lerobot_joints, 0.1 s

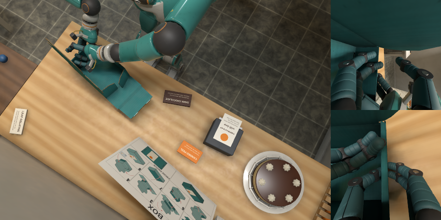R joints 64 50 -70 129 -151 85 13, 446 -100 23, 61 9 -79, -13 -97 -21, 4, tips 0 -11 144, 12 10 145, -12 10 145. L joints 114 34 -126 106 -45 -29 -38, 483 -110 97, 38 -82 -42, -6 -48 88, 35, tips 0 31 146, 12 -29 147, -12 -13 142. Torso joints 479. Base. Camera 636 466 1105, -17 -13 -98, -57 82 -1
{"right_j1.pos": 64.3, "right_j2.pos": 49.9, "right_j3.pos": -69.8, "right_j4.pos": 128.8, "right_j5.pos": -150.7, "right_j6.pos": 85.3, "right_j7.pos": 13.3, "right_grip.pos": 3, "right_thumb_x.pos": 0.0, "right_thumb_y.pos": -11.0, "right_thumb_z.pos": 143.9, "right_index_x.pos": 11.5, "right_index_y.pos": 9.8, "right_index_z.pos": 144.8, "right_middle_x.pos": -11.5, "right_middle_y.pos": 9.9, "right_middle_z.pos": 144.8, "left_j1.pos": 114.4, "left_j2.pos": 34.4, "left_j3.pos": -126.0, "left_j4.pos": 106.2, "left_j5.pos": -45.2, "left_j6.pos": -28.8, "left_j7.pos": -38.2, "left_grip.pos": 28, "left_thumb_x.pos": 0.0, "left_thumb_y.pos": 30.7, "left_thumb_z.pos": 145.7, "left_index_x.pos": 11.5, "left_index_y.pos": -29.5, "left_index_z.pos": 146.6, "left_middle_x.pos": -11.5, "left_middle_y.pos": -12.7, "left_middle_z.pos": 141.7, "t1.pos": 479.3, "forward.pos": 0.0, "left.pos": 0.0, "turn_left.pos": 0.0}

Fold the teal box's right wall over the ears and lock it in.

{"right_j1.pos": 64.7, "right_j2.pos": 50.2, "right_j3.pos": -69.4, "right_j4.pos": 129.0, "right_j5.pos": -150.2, "right_j6.pos": 85.4, "right_j7.pos": 13.0, "right_grip.pos": 5, "right_thumb_x.pos": 0.0, "right_thumb_y.pos": -13.0, "right_thumb_z.pos": 143.9, "right_index_x.pos": 11.5, "right_index_y.pos": 11.8, "right_index_z.pos": 144.8, "right_middle_x.pos": -11.5, "right_middle_y.pos": 11.9, "right_middle_z.pos": 144.8, "left_j1.pos": 113.6, "left_j2.pos": 33.8, "left_j3.pos": -126.7, "left_j4.pos": 105.6, "left_j5.pos": -45.3, "left_j6.pos": -28.4, "left_j7.pos": -38.6, "left_grip.pos": 52, "left_thumb_x.pos": 0.0, "left_thumb_y.pos": 30.7, "left_thumb_z.pos": 145.8, "left_index_x.pos": 11.5, "left_index_y.pos": -29.8, "left_index_z.pos": 146.8, "left_middle_x.pos": -11.5, "left_middle_y.pos": -73.9, "left_middle_z.pos": 142.3, "t1.pos": 478.6, "forward.pos": 0.0, "left.pos": 0.0, "turn_left.pos": 0.0}
